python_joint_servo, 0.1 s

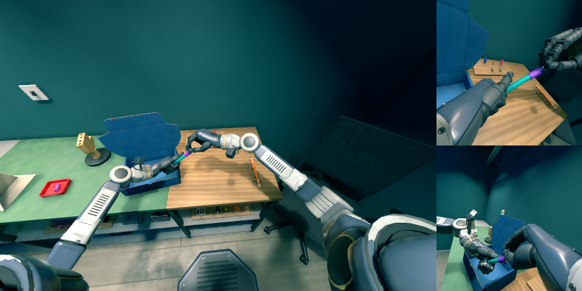R joints 37 46 -73 89 99 -37 -27, 500 71 1036, -3 74 -68, 58 56 59, 0, tips 19 46 121, 23 55 125, 6 52 123, -10 43 56, -22 41 51. L joints 74 40 -89 86 98 -52 4, 478 118 917, -20 -84 -50, -98 18 8, 0, tips 61 -98 80, 23 -47 57, 5 -44 52, -12 -41 46, -28 -38 46. Torso joints 623. Base. Head -5 48. Camera 112 -6 1483, 67 -6 -74, -9 -100 0
right.servo_j([0.640, 0.802, -1.278, 1.554, 1.729, -0.643, -0.480])
right.gripper.move(0.000)
right.move_thumb(0.019, 0.046, 0.121)
right.move_index(0.023, 0.055, 0.125)
right.move_middle(0.006, 0.052, 0.123)
right.move_ring(-0.010, 0.043, 0.056)
right.move_little(-0.022, 0.041, 0.051)
left.servo_j([1.285, 0.702, -1.552, 1.504, 1.710, -0.905, 0.069])
left.gripper.move(0.000)
left.move_thumb(0.061, -0.098, 0.080)
left.move_index(0.023, -0.047, 0.057)
left.move_middle(0.005, -0.044, 0.052)
left.move_ring(-0.012, -0.041, 0.046)
left.move_little(-0.028, -0.038, 0.046)
torso.move(0.623)
base.move(0.000, 0.000, 0.000)
head.move(-0.088, 0.837)

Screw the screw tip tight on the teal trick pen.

right.servo_j([0.647, 0.817, -1.295, 1.550, 1.750, -0.635, -0.491])
right.move_thumb(0.016, 0.046, 0.120)
right.move_index(0.023, 0.053, 0.123)
right.move_middle(0.006, 0.054, 0.123)
right.move_ring(-0.010, 0.042, 0.059)
right.move_little(-0.022, 0.041, 0.053)
left.servo_j([1.295, 0.692, -1.545, 1.501, 1.727, -0.910, 0.048])
left.move_thumb(0.059, -0.098, 0.079)
left.move_index(0.023, -0.047, 0.055)
left.move_middle(0.005, -0.045, 0.052)
left.move_ring(-0.012, -0.043, 0.046)
left.move_little(-0.028, -0.039, 0.046)
torso.move(0.622)
head.move(-0.087, 0.836)
